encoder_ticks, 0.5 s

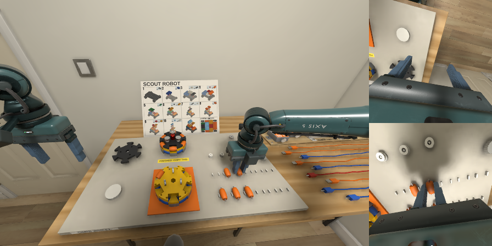R joints 113 54 -118 118 -82 76 60, 397 -226 41, 0 0 -100, 0 -100 0, 19. L joints 110 70 -92 114 -77 103 -135, 386 323 158, 0 0 -100, 0 100 0, 90. Torso joints 296. Base. Head -4 32. Camera 119 -6 426, 84 -6 -53, -7 -100 0
3331,2661,709,3395,1110,2916,2733,19,3302,2848,1006,3342,1177,3221,513,90,296,0,0,2048,2003,2414

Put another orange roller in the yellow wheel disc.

3412,2563,775,3405,1204,3000,2780,10,3302,2849,1007,3341,1178,3223,512,90,295,0,0,2048,2004,2416
